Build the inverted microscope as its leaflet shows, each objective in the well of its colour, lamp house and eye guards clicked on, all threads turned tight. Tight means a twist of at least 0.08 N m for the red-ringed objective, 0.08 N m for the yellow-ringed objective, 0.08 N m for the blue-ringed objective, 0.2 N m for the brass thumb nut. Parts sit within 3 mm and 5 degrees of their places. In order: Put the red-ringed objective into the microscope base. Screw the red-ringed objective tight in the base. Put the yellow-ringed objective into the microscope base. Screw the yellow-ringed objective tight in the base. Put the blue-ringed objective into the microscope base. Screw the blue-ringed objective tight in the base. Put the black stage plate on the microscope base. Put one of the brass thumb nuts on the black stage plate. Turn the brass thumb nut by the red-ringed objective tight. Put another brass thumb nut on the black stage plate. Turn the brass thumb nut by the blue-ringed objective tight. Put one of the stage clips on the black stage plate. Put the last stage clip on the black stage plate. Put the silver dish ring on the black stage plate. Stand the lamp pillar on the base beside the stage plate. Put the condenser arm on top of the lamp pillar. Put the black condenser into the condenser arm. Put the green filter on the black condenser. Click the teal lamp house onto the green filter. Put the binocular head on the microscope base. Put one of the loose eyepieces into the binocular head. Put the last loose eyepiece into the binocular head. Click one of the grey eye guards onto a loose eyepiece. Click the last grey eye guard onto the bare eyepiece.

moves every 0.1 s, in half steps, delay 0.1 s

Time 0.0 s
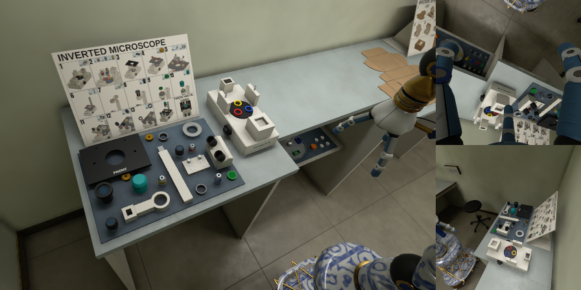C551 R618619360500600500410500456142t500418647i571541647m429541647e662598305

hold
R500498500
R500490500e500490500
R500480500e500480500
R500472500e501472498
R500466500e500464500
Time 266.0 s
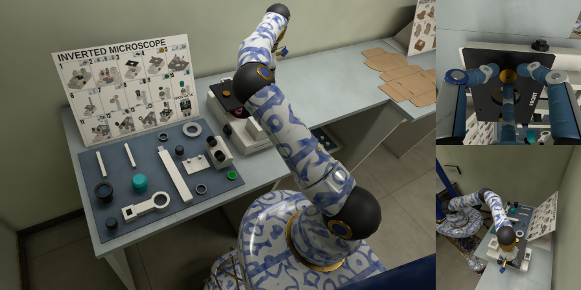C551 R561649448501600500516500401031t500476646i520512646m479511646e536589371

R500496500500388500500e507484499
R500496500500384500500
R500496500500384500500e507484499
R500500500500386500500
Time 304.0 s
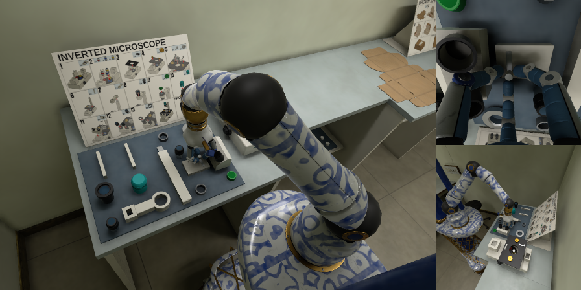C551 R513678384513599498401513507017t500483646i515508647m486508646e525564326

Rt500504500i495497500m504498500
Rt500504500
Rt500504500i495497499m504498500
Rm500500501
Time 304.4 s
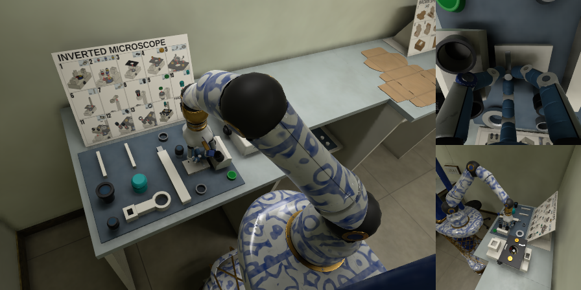C551 R513677384513599498401513507011t500487647i511507647m488507647e525564326

Rt500505498i492496496m507496496
Rt500510494i486492491m514492491
Rt500514492i481489487m520489487
Rm519489487
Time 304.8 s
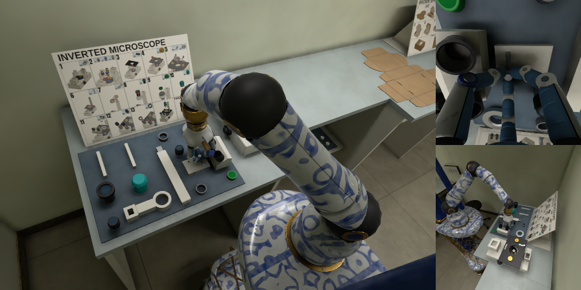C551 R513678384513599498401513507008t500489646i510506646m489506646e525564326

R501494498
R500490500
R500488500m518490488
R500484500
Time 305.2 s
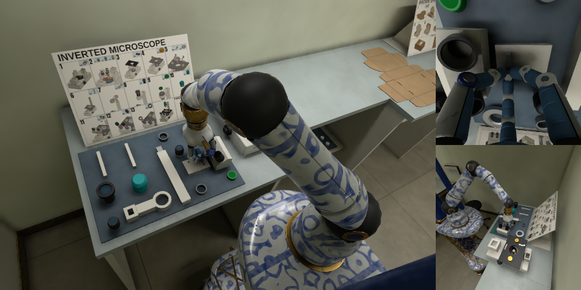C551 R513676384513599498401513507007t500489646i510505646m489506646e526563325

R500464500
R502440501
R511412510e531464482
R523396522e539460488
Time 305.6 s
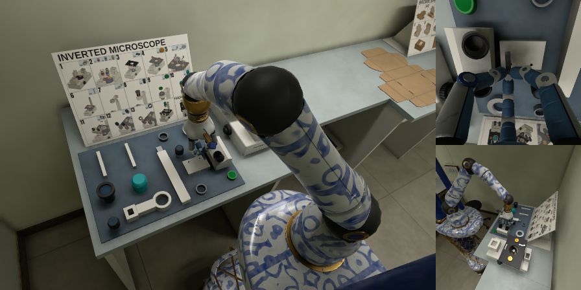C551 R514663385513599498401513507007t500489646i510505646m489506646e531557322

R547412545e539466512
R573438571e532480535
R582460588e521496552
R582474597e514508562
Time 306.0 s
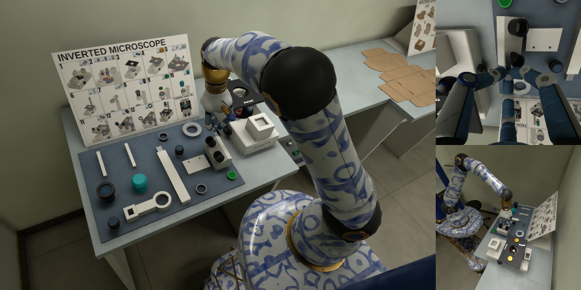C551 R528648399513599498401513507007t500489646i510505646m489506646e539551329

R572480604e506520574
R560482611501502498500
R546484617
R535486621
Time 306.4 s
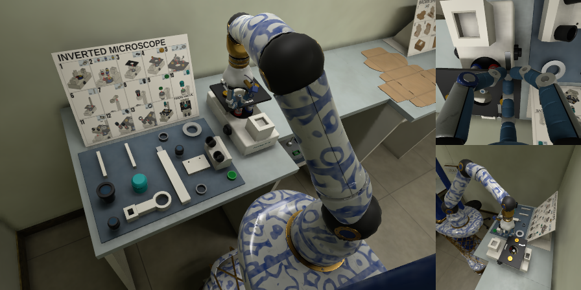C551 R542644423514599497401514508007t500489646i510505646m489506646e540558347

R530486626502500501500
R526486626i482491489
R524490616
R521498599
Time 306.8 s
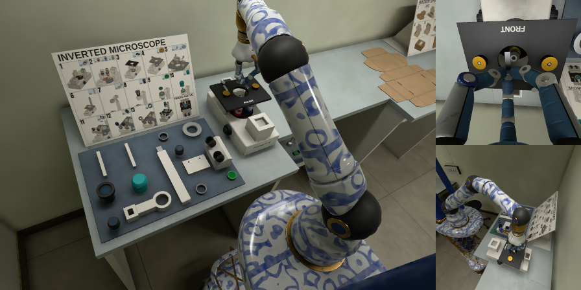C551 R548641450514599496401515508007t500489646i510505646m489505646e548574371

R513514564
R506526534
R498518513
R498506504
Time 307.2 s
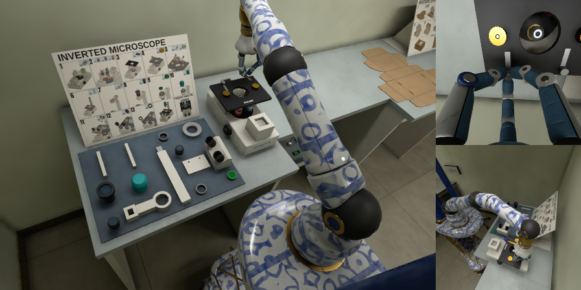C551 R551644459514599497401514508007t500489646i510505646m489505646e553584380

Rm519492488
hold
hold
R498506499500506500500
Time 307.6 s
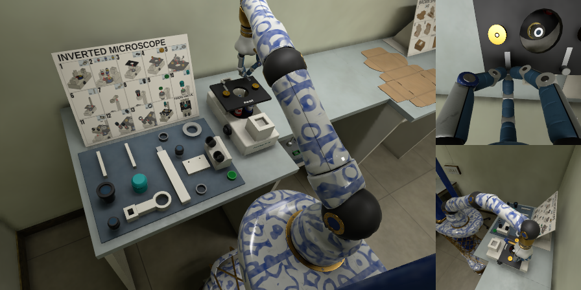C551 R550644459514599497401514508007t500489646i510505646m489506646e553584380

R498514499502510501500
R500516500
R501514498
R501514498
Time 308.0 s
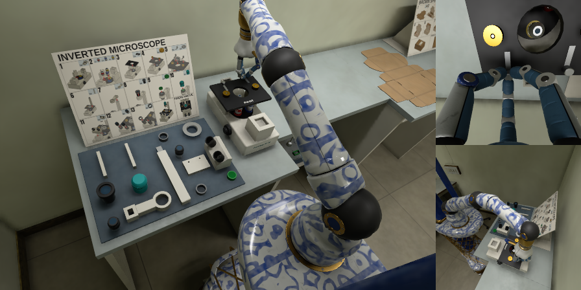C551 R550648459513599498402513512007t500489646i510505646m489506646e552584380

R500512500e494510504
R500510500e494510504
R500506500500500500500e496504503
R500502500
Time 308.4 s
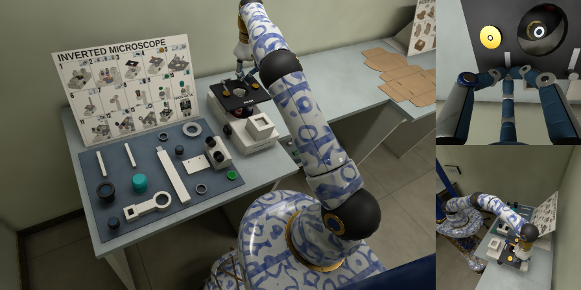C551 R550650459513599497402513512007t500489646i510505646m489506646e552585380

hold
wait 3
Rt500512493i482493489m518492489
Rt500506497i491496495m509496495
Rt500499500i500500501m501500500
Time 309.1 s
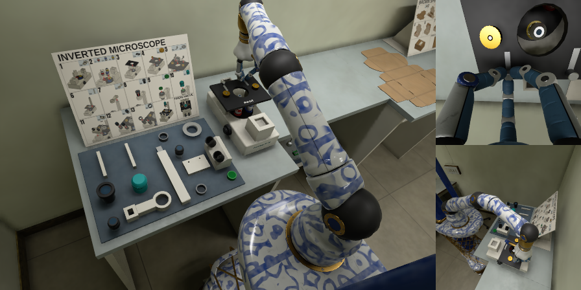C551 R550650459513599497402513512007t500489645i510505646m489506646e551585380

Ri501500500m499500500
Rt500498500i502501500m499501500
R500502500t500498500m498501500
Rt500497500i503502500m497502500
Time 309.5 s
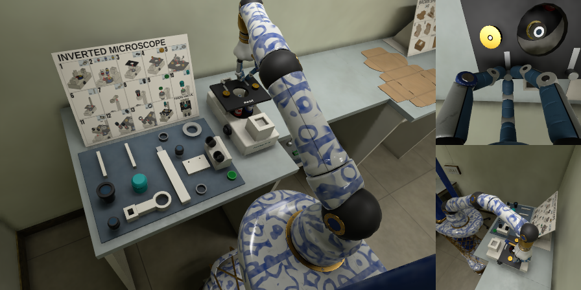C551 R550650459513599497402513512011t500486646i512506646m488506646e551585380

Rt500491500i510507500m491506500
Rt500486500i517511500m487509500
Rt500482501i524515500m484510501
Rt500481501i528517499m483510501
